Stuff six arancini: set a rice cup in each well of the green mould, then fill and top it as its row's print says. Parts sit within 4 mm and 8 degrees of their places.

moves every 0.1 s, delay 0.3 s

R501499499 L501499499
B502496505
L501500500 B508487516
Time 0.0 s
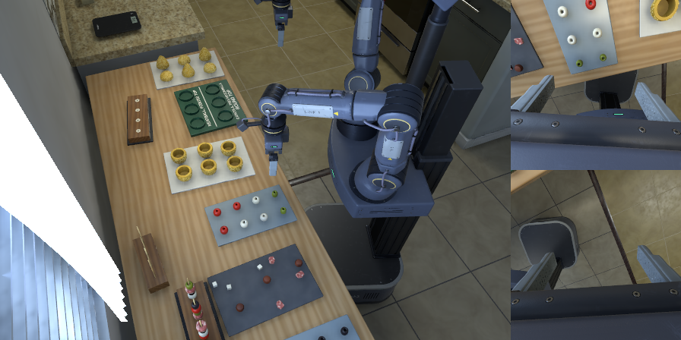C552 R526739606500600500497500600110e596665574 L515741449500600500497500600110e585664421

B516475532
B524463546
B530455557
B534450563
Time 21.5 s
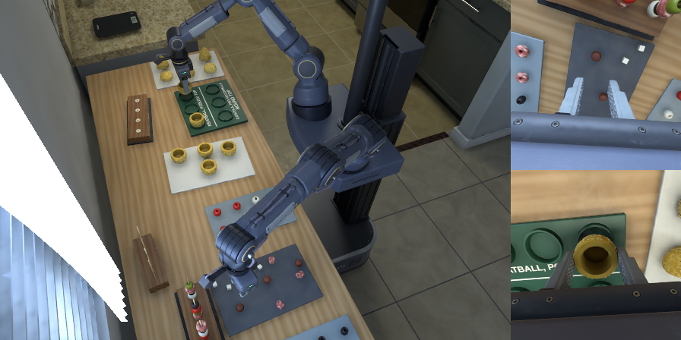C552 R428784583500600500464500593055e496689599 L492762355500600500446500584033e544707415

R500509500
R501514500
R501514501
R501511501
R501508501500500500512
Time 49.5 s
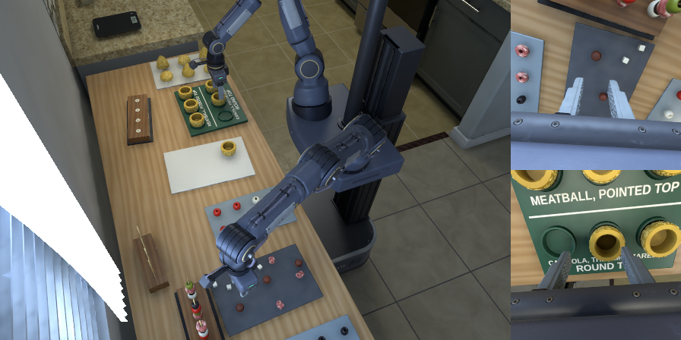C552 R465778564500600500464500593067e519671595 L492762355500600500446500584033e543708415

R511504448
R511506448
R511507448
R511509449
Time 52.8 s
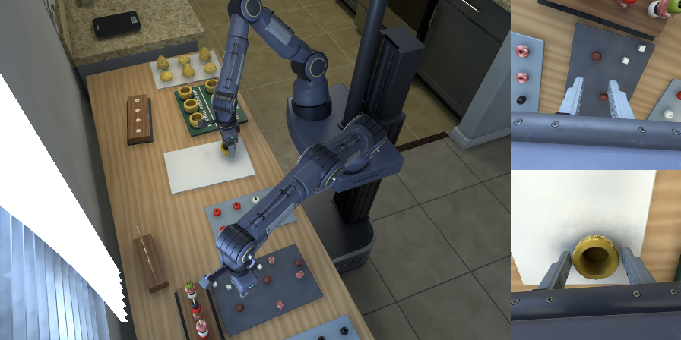C552 R476794505500600500464500593067e494683562 L492762355500600500446500584033e544707415

hold
hold
hold
hold
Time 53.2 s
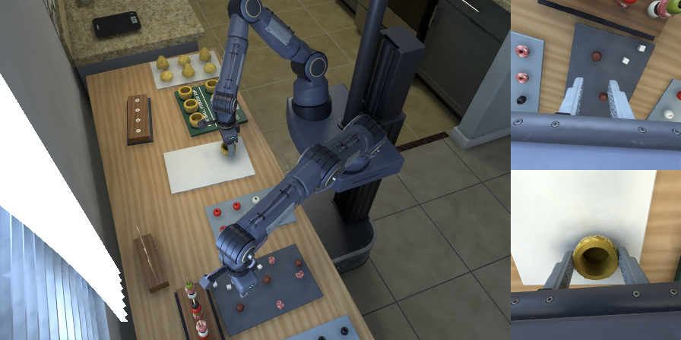C552 R476794505500600500464500593057e494683562 L492762355500600500446500584033e544707415

R501494501 L501502502
R501486503 L501505502
R500477509 L500510501
R499472518 L500514501
R497475532 L500521502
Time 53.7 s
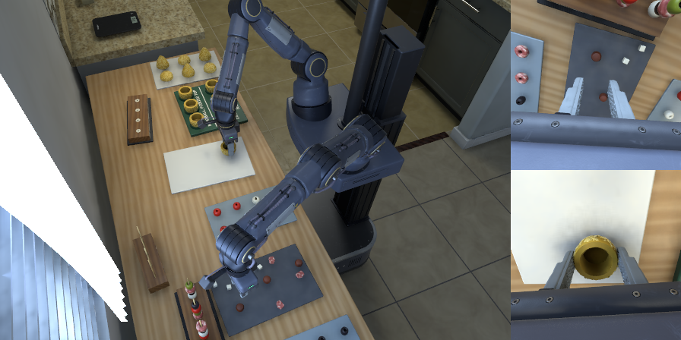C552 R476791506500600500464500593056e495682563 L492763355500600500446500584033e544707415

R495483545 L499525501
R495491552 L499529501
R495495552 L499531501
R495498553 L499531501
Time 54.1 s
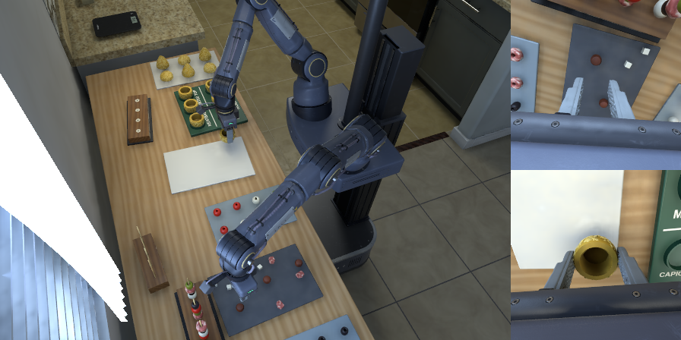C552 R475782518500600500464500593056e503676575 L492772355500600500446500584033e544708414

R495501552 L498528500
R495504547 L499522500
R496506541 L500518501
R498507529 L500512501
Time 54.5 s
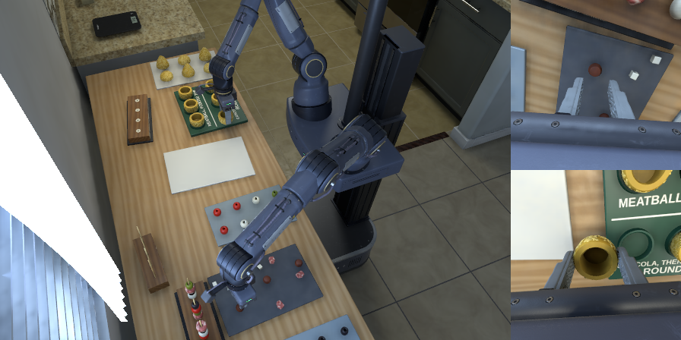C552 R473781540500600500464500593056e511672587 L491785355500600500446500584033e542713413

R499507517 L500508501
R499505508
hold
hold
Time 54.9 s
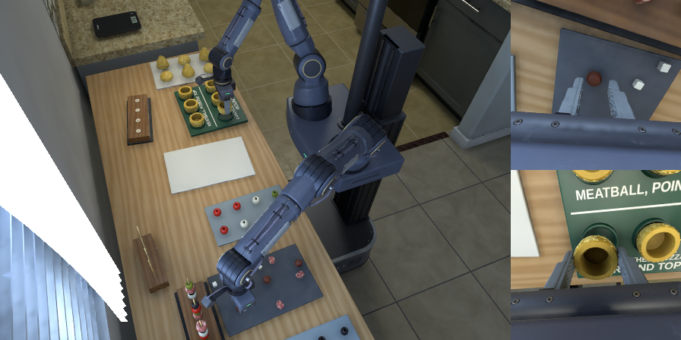C552 R471784552500600500464500593056e514672592 L490791355500600500446500584033e542715412

hold
R501499500
hold
R501499500
R501499500
hold
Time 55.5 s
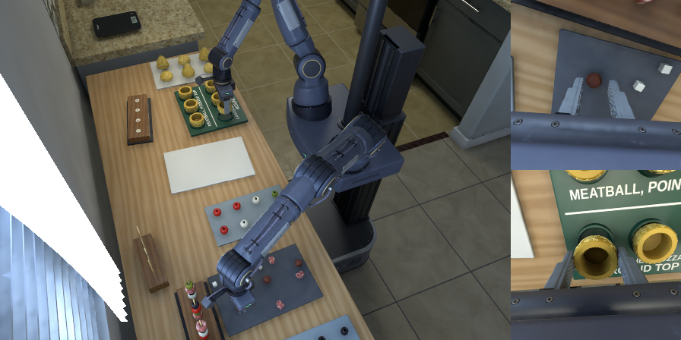C552 R471784553500600500464500593056e514672592 L490791355500600500446500584033e542715412

hold
R501504500 L503501500
R501510500 L504504500
R501514500 L503508500
R500514501e488508501 L501510501
R501511501 L501508501
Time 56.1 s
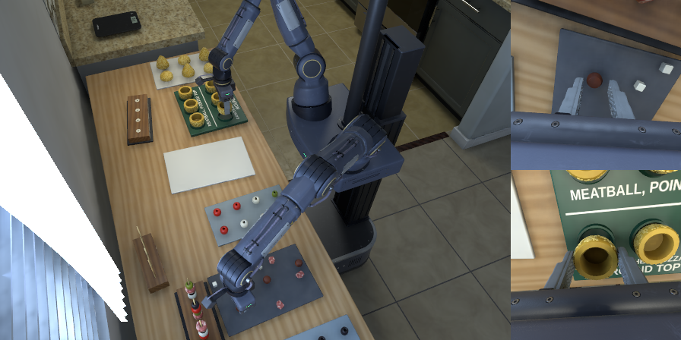C552 R471787553500600500464500593056e512673591 L491792355500600500446500584033e542715412

R501507501 L501505501
R501503501
hold
hold
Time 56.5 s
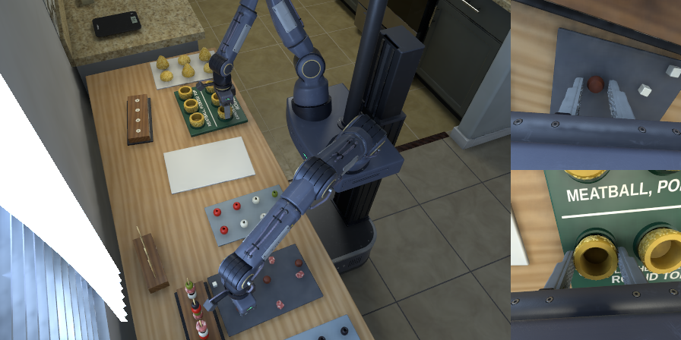C552 R471791553500600500464500593056e508675591 L491796355500600500446500584033e542716411

R500500500499500500511 L501499501500500500488
hold
L501500501
hold
R501499501
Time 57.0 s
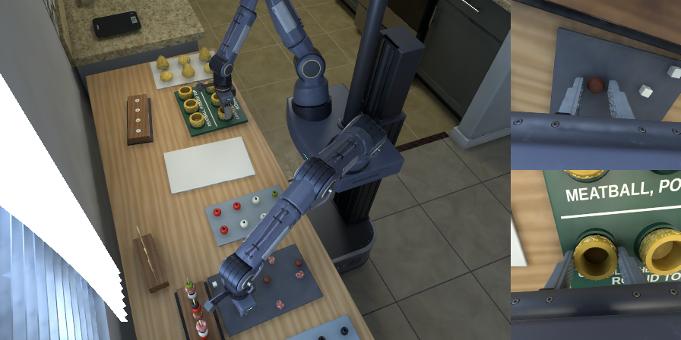C552 R471792553500600500464500593056e508676591 L491796355500600500446500584033e542717411

hold
hold
hold
R501496501 L500492501
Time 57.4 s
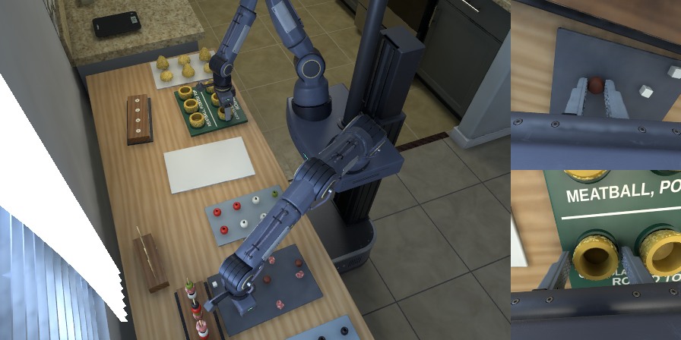C552 R471792553500600499464501593067e508676591 L491796355500600500446500584022e542717411

R501492501 L500484503500501500500
R501485501 L498476514500504500500
R499479502 L495472527500508500500
R492475506 L491473540500510500500
R483476511 L489478548500510500500
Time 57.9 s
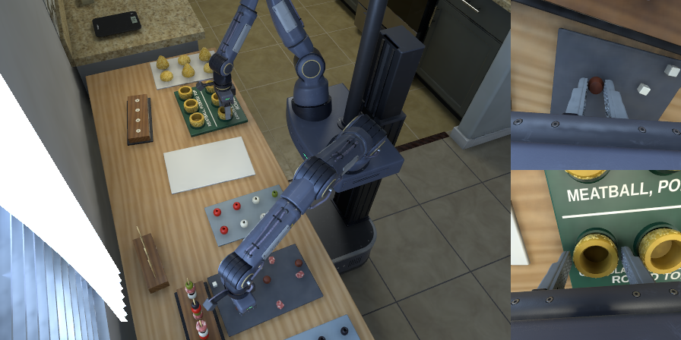C552 R471790553500600500464501593067e511674592 L491792355500600500447500585021e542713413

R475478516 L488484553500510500500
R472482518 L487487553500510500500
R471483519 L487489554500510500500
R470484520 L487491554500510500500
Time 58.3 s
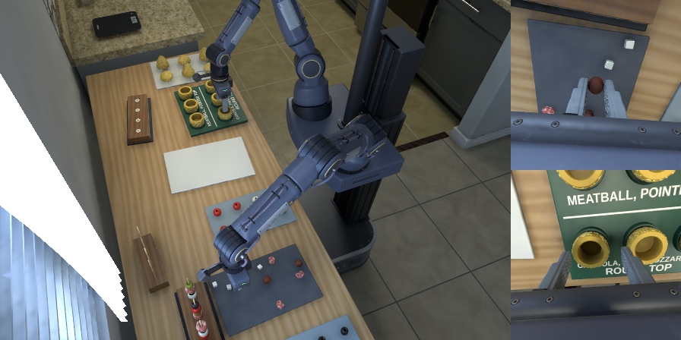C552 R466780556500600499464501593067e515672594 L487783373500600500460500592021e544697422

R469485520 L488492555501510500500
R470486519 L488493553501510500500
R469486520 L487495554500510500500
R469486520 L487495554500511500500
